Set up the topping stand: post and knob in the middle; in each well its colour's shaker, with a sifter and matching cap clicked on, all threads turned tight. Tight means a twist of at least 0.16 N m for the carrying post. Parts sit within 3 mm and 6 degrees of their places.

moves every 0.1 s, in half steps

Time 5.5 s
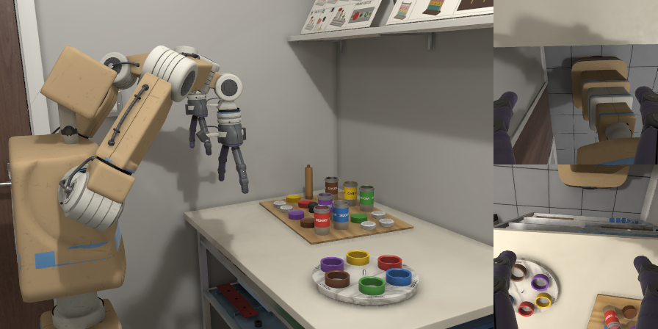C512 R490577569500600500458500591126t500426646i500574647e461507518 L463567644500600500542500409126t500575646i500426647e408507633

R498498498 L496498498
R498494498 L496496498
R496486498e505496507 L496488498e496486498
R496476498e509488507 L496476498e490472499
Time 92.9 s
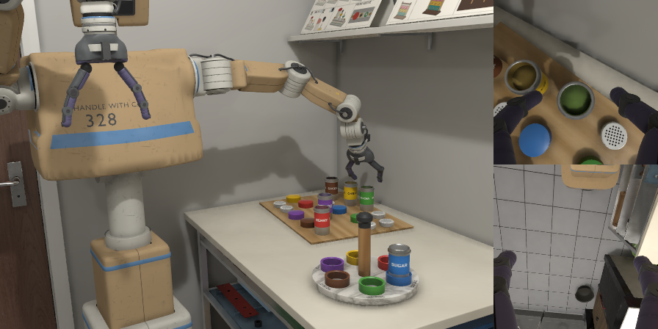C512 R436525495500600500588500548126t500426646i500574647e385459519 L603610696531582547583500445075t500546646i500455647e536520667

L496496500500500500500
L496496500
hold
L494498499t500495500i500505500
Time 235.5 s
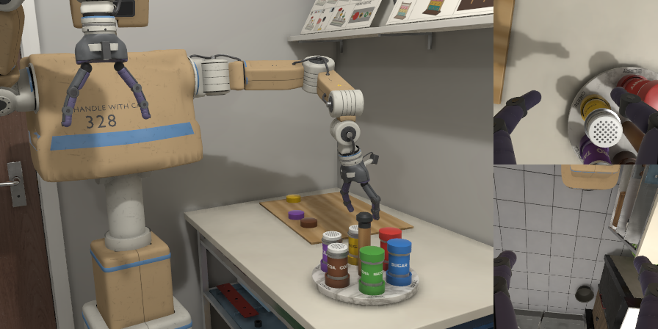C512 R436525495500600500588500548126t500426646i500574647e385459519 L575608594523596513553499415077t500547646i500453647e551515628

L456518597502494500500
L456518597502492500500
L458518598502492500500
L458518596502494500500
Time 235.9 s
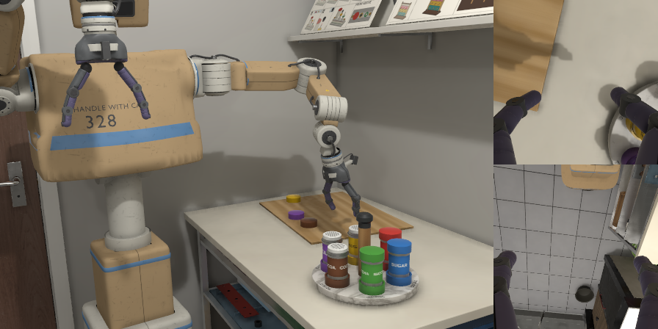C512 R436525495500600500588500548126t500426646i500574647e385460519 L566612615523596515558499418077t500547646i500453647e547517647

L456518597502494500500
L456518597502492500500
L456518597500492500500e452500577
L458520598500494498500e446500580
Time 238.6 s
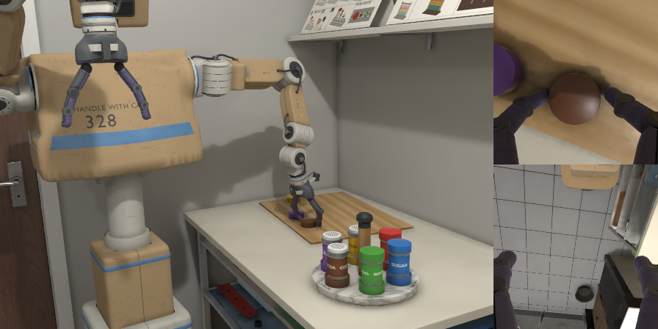C512 R436525495500600500588500548126t500426646i500574647e386460519 L548636661522595520566500425061t500539646i500462647e533516671

Lt500495500i500505500e509500489
Lt500495500i500505500
Lt500495500i500505500
Lt500495500i500505500
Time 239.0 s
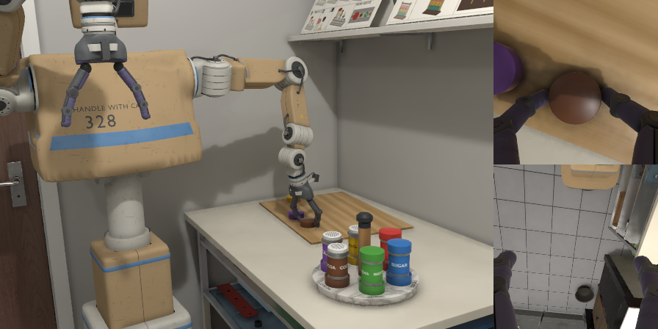C512 R435525495500600500588500548126t500426646i500574647e386460519 L547636661522595520566500425054t500535646i500464647e534516670

Lt500495500
L498496498t500494499i500510499
L498478498t500482495i500527493
L497454496t500472490i500542484e479476524
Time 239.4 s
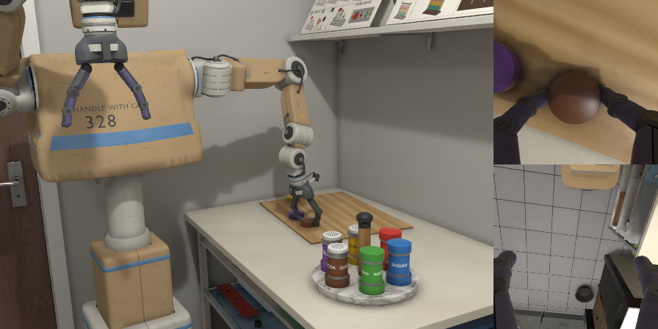C512 R436525495500600500588500548126t500426646i500574647e386460519 L548635661522595520566500425050t500533646i500466647e533515671

L497430477500502500500t500470488i500544481e482460516
L498416451500504500500t500469488i500545480
L501424426500506500500
L503444410502506500500
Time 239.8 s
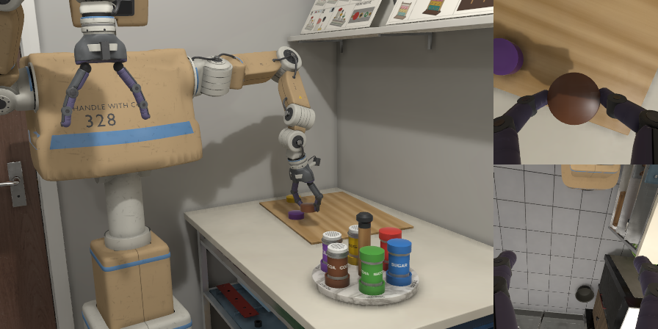C512 R435525495500600500588500548126t500426646i500574647e386460519 L547619651523596518564500423048t500531645i500467646e531509674

L504458400502506498500
L505468396502506498500
L501474389
L499480393500504500500
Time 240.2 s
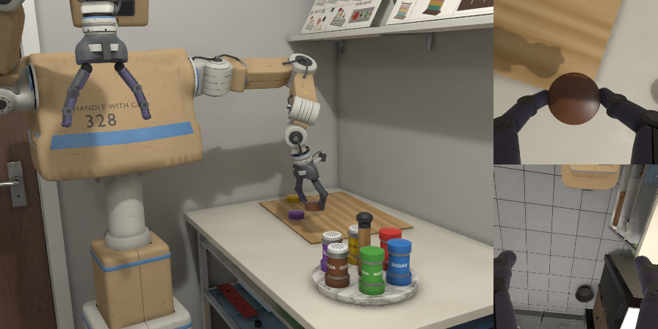C512 R436525495500600500588500548126t500426646i500574647e386460519 L548612628523596518561500421048t500531645i500467646e543516657

L499484409500506500500e537524408
L499484427e531502415
L502484434500502498500e522490418
L501482424500504498500e519482408
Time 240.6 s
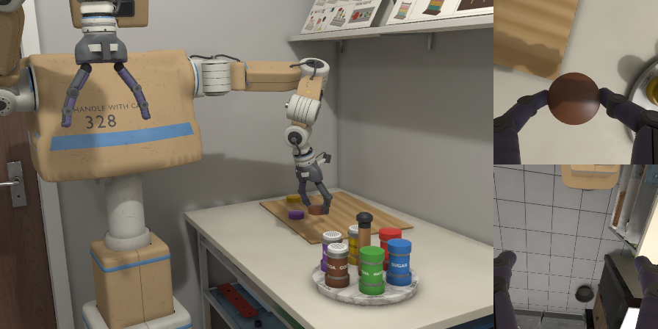C512 R436525495500600500588500548126t500426646i500574647e386460519 L549609610524596517558500419048t500531645i500467646e549517639

Re504502500 L500482403502506500500e514468387
L501480391500506500500e505462380
L499478391500506500500e493464388
L499478395500506500500e486472400
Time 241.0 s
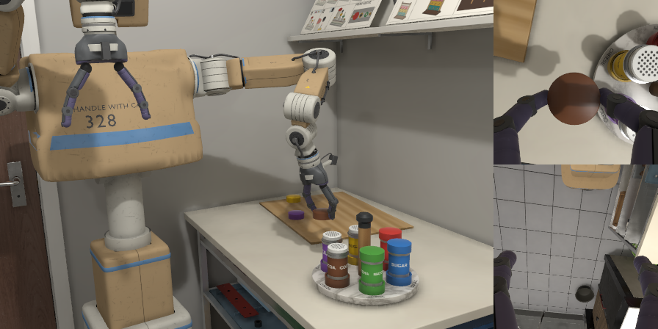C512 R436525495500600500588500548126t500426646i500574647e386460519 L549606587525595517555500416047t500531645i500467646e550510615

L501478395e479484407
L501480393498506500500e474488412
L499484391498506500500e468492414
L499490389498506500500
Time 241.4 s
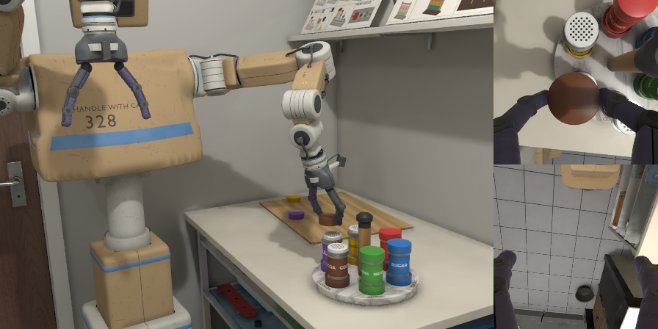C512 R436525495500600500588500548126t500426646i500574647e386460519 L550603567525595516552500415048t500531645i500467646e544507595

L499500395500506500500
L498514417498506498500
L499530445
L499526476
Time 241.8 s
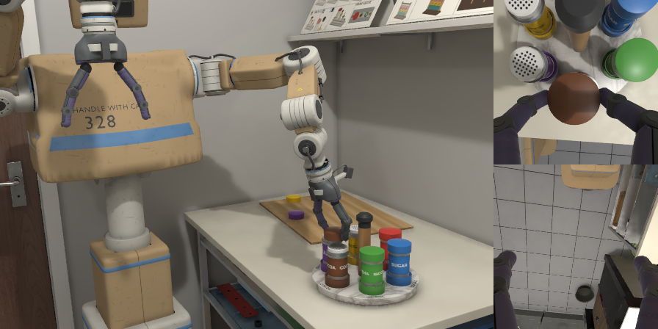C512 R436525495500600500588500548126t500426646i500574647e386460520 L550606545526595515549501413048t500531645i500467646e536511579

L499510494
hold
hold
hold
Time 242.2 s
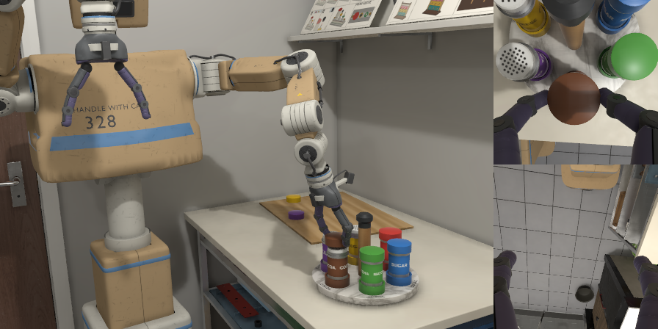C512 R436525495500600500588500548126t500426646i500574647e386460520 L550608544526595514549500413048t500531645i500467646e535512578

hold
hold
L498496504
hold
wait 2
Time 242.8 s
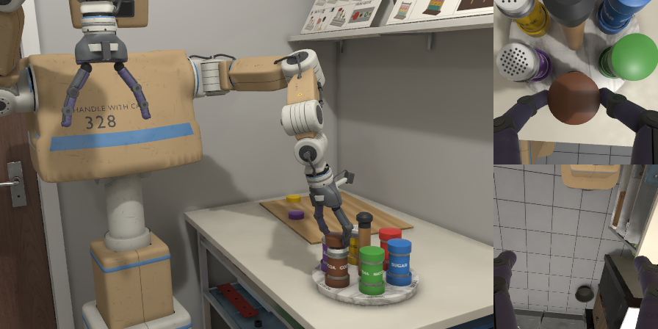C512 R436525495500600500588500548126t500426646i500574647e386460520 L551608544526595514549500413048t500531645i500467646e535512579

L498504502
L498514502
L498520502
L498520502
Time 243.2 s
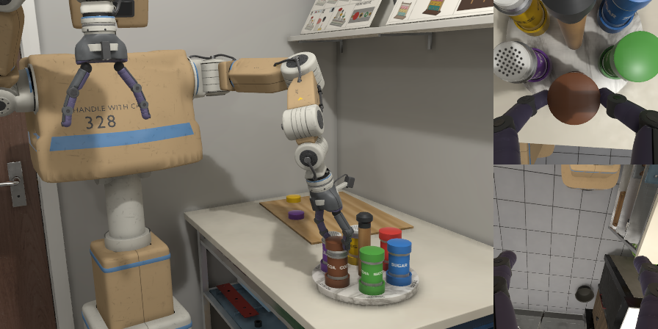C512 R436525495500600500588500548126t500426646i500574647e386460520 L551611544526595514549500413048t500531645i500467646e535514578

L498520504
L496518502
L496516502
L496518503
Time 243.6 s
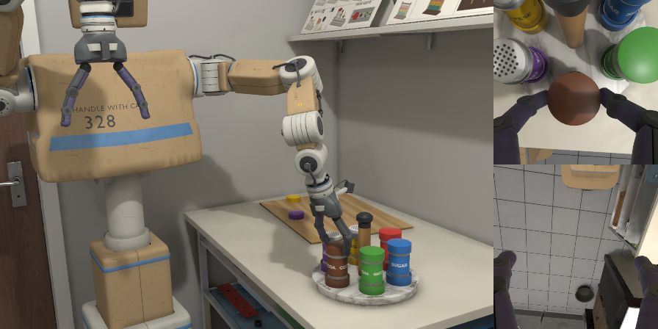C512 R435525495500600500588500548126t500426646i500574647e386460520 L551613544527595514549500413047t500531645i500467646e534516577

L498516504
L498516504
hold
hold
L498508504t500480494i500531491
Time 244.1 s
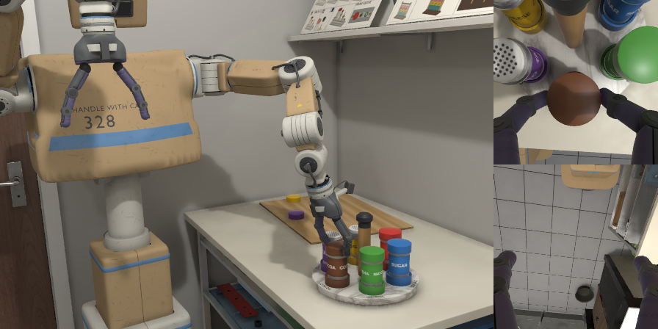C512 R435525495500600500588500548126t500426646i500574647e386460520 L551614544527595514549500413047t500531645i500467645e534516577

L498500504t500495499i500508499
L498500504t500501500i500499500
L496500503t500503500i500497500
L496496503t500507500i500495500
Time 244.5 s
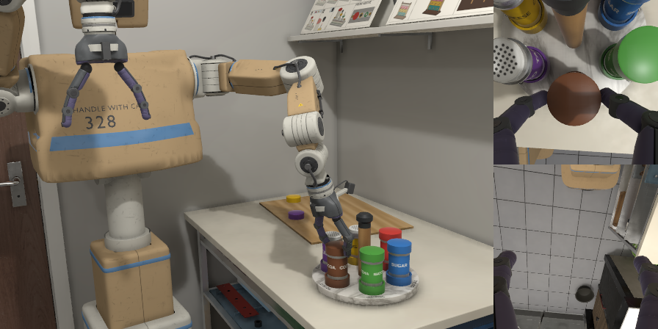C512 R436525495500600500588500548126t500426646i500574647e386460520 L551614544526595514549500413053t500534645i500464646e534516577

L498490504t500516501i500487501
L498470504i500489501
L491452505t500508501i500493501
L473456523
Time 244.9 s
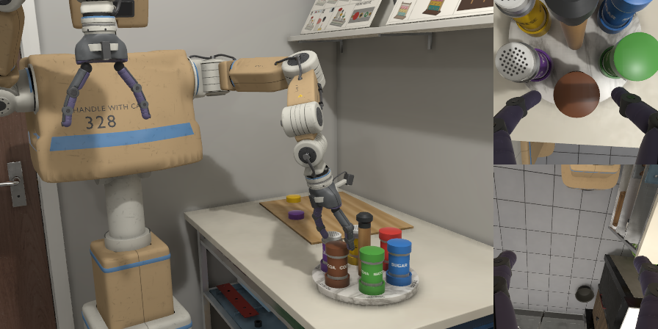C512 R436525495500600500588500548126t500426646i500574647e386460520 L550607545526595514549499413078t500548646i500453647e536512579

L452470547502498500500e515472522
L437488567502492498500e508474515
L432498576502486496500e505484509
L439504587504482497500e505490509
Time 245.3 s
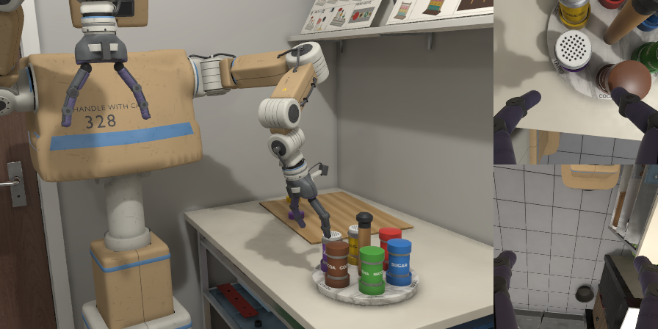C512 R436525495500600500588500548126t500426646i500574647e386460519 L537606560527595516554499416078t500547646i500453647e539507584

L454506593504482498500e508496515
L467508603506484499500e515508526
L479508606506484497500
L491508606504482497500
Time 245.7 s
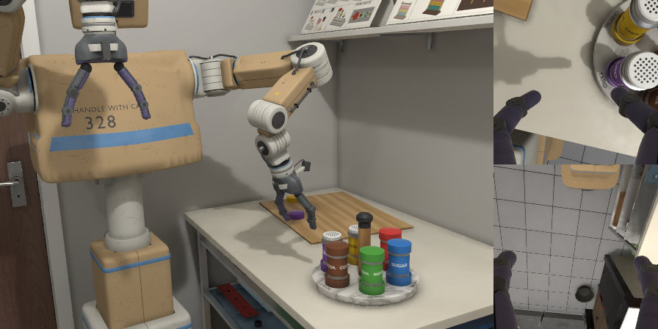C512 R436525495500600500588500548126t500426646i500574647e386460520 L532608579527594521563499422078t500547646i500453647e542508589

L497508606504482497500
L499506605504484497500
L501506605504484497500
L503508605506484497500
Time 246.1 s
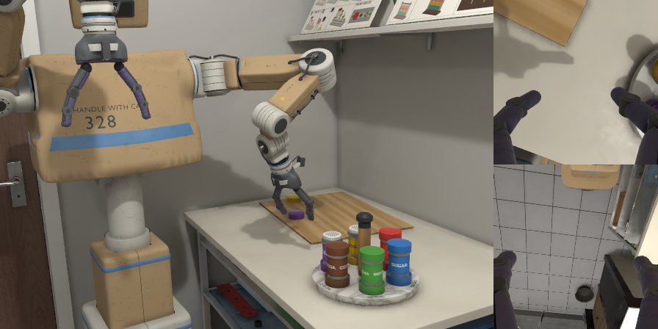C512 R436525495500600500588500548126t500426646i500574647e386460520 L532610604527592528573499432078t500547646i500453647e548512602

L505508607506484497500e517516573
L505508605504484497500e516514583
L504506603504484498500e508516600
L503506605504484497500
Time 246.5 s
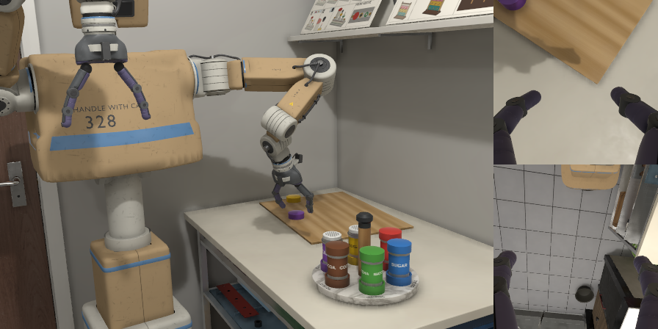C512 R436525495500600500588500548126t500426646i500574647e386460519 L534612628524591534581500441078t500547646i500453647e551516622

L504506603504484497500
L506506603504484497500
L504508599504486497500
L501508593504486497500e450512627
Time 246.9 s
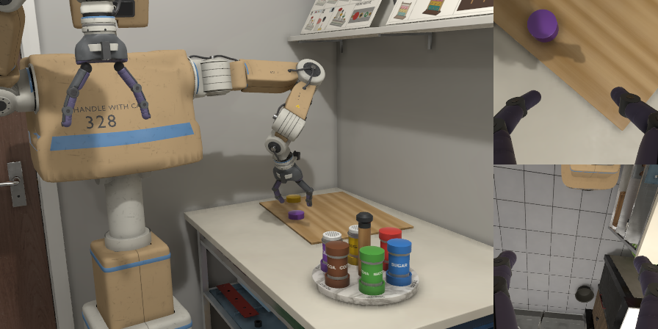C512 R436525495500600500588500548126t500426646i500574647e386460519 L535615650521589539587501451078t500547646i500453647e545519651

L502504583504488497500e449498603
L504504583504488497500e447482586
Re507504507 L505504593504486497500e442466580
L506506599502486496500e441456567
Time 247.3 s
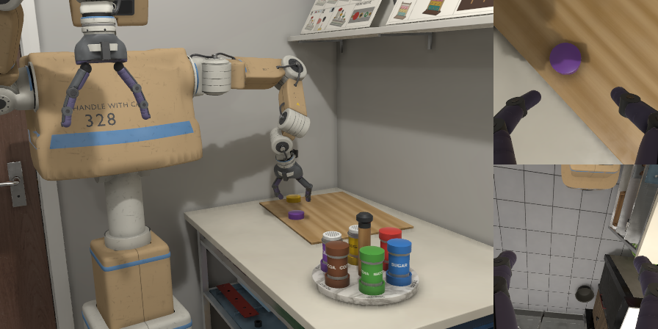C512 R436525495500600500588500548126t500426646i500574647e385459519 L537617669518588544592501461078t500547646i500453647e534516671

L507504608504484497500e436462563
L506504601504484497500e437476553
L506506603502486498500
L506506603502486498500
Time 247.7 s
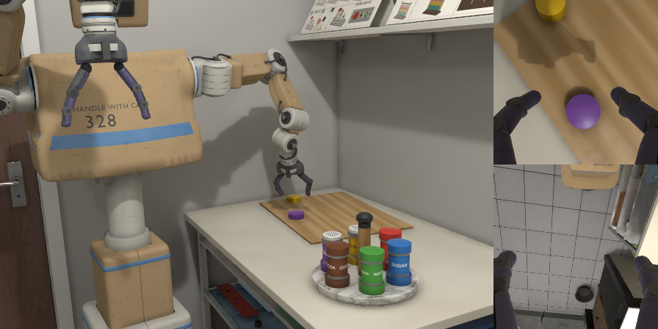C512 R436525495500600500588500548126t500426646i500574647e386460519 L539618693514586549596501472078t500547646i500453647e521510683

L505506605504484497500
L504508601504484497500e467510522
L504508601504486498500e472514519
L504510603504486498500e485518510
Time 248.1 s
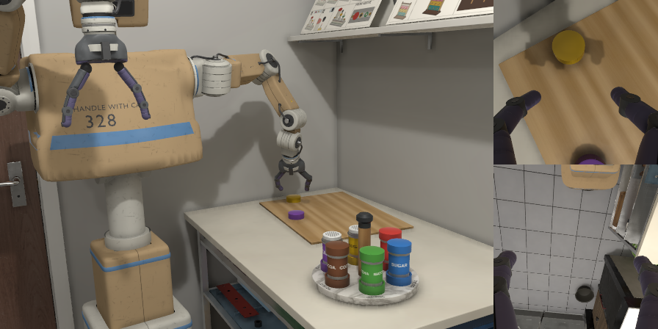C512 R436525495500600500588500548126t500426646i500574647e386460519 L540621715509584553599501483078t500547646i500453647e513510687

L506510603504484498500e489530509
L506516595504486498500e479546509
L503520573504490498500e477556509
L499518544502494498500e481548506
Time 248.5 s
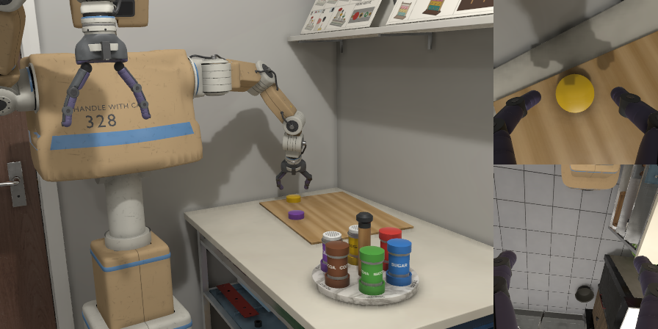C512 R436525495500600500588500548126t500426646i500574647e386460519 L542625734504583556600500493078t500547646i500453647e510519689

L496510520e490530503
Le498510500
L498496498
hold
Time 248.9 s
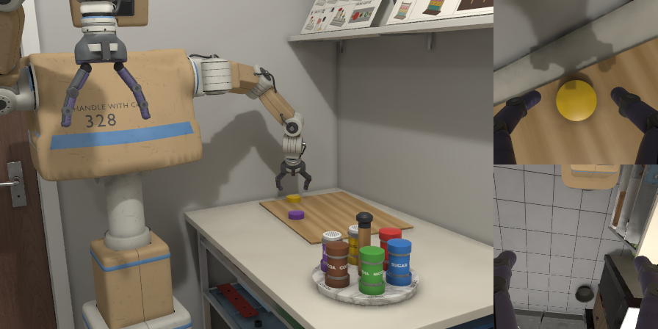C512 R436525495500600500588500548126t500426646i500574647e386460519 L542626735504583556600500493078t500547646i500453647e508522690

hold
hold
L498498498
hold
hold
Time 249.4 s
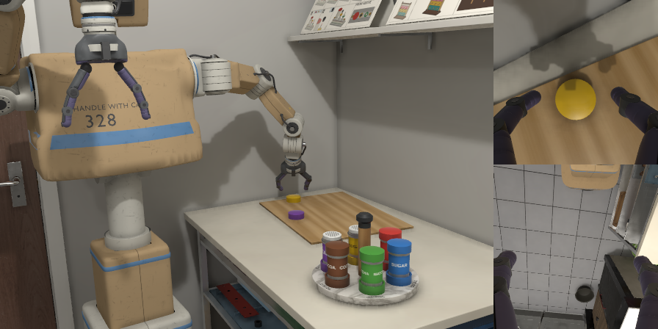C512 R436525495500600500588500548126t500426646i500574647e386460519 L542626735504583556600500493078t500547646i500453647e508522690

L498512500t500497500i500503500
L498528498t500495500i500505500
L498534500
L498532500i500505500
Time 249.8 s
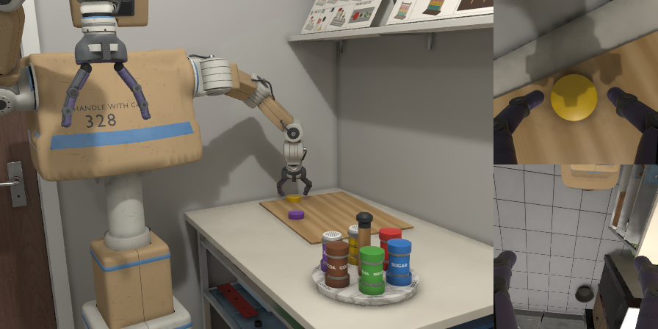C512 R436525495500600500588500548126t500426646i500574647e386460519 L542633735504583556600500493069t500543646i500457647e506529690

L496526500t500496500i500505500
L496518500500500500500t500496500i500505500
Lt500495500i500505500
Lt500495500i500505500
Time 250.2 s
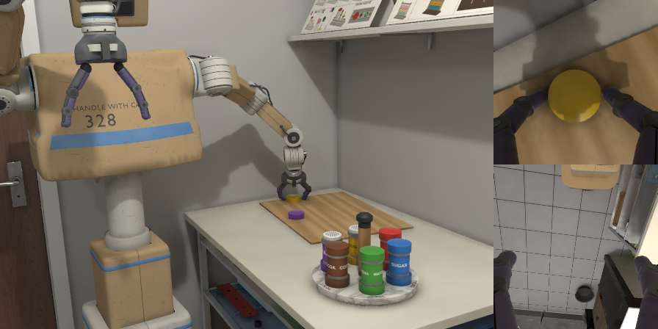C512 R435525495500600500588500548126t500426646i500574647e386460519 L542636734504583556600500493060t500538646i500462647e504535689

L498498500500500500500t500495500i500505500
Lt500495500i500505500
Lt500495500i500505500
Lt500498499i500502499
L496496502t500488497i500518496
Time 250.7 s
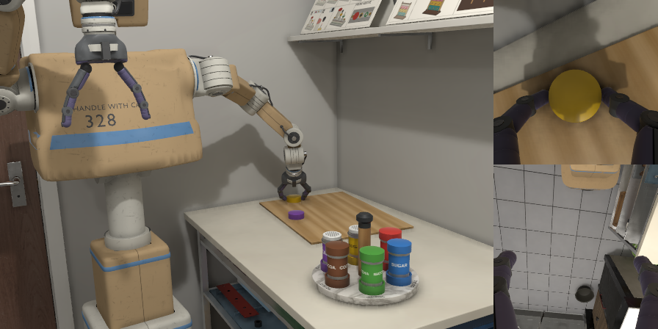C512 R436525495500600500588500548126t500426646i500574647e386460519 L542636734503583556600500494053t500535646i500465647e504535689

L496478500500502500500t500476493i500535488
L499458492500506500500t500469489i500545481e488468515
L502446464500516500500t500469489e479452520
L506440436500526500500t500468488i500544481e477444519
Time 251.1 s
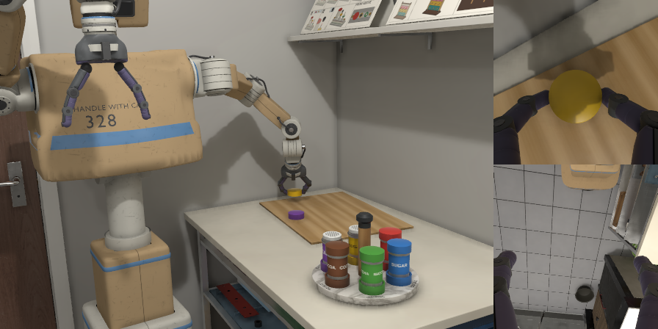C512 R436525495500600500588500548126t500426646i500574647e386460519 L543627729508582556599500485049t500533646i500467646e501528692

L510450417500532500500
L511466407500532500500
L514476401500532500500
L514482401498532500500e513490495
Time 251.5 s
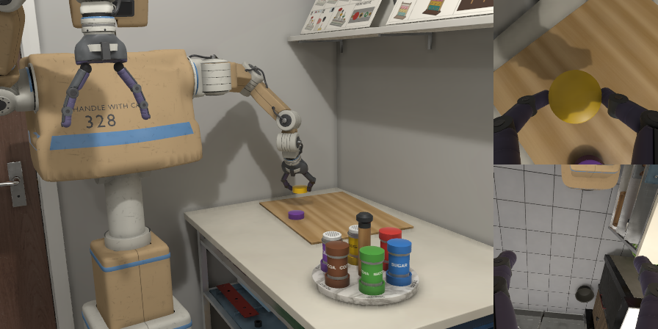C512 R436525495500600500588500548126t500426646i500574647e386460519 L546620708522582552592500461049t500532645i500467646e500519693

L514486401498532500500e517500494
L514486399500532500500e531504490
L514486403500532500500e536506484
L514484401500532500500e545508481
